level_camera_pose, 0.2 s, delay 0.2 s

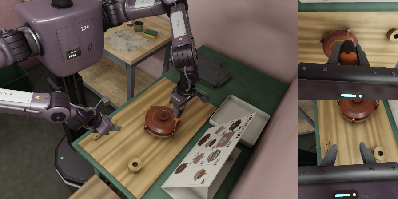R -88 714 539, 47 74 47, 70 1 -71, 52. L 183 692 603, 0 100 0, -71 0 -70, 33. Base. Camera 924, 6 72 69, 100 -8 0
R478678385547574547570501429052 L546673401500600500429500430033 B500500500

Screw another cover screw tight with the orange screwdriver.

L546673400500600500495500400023
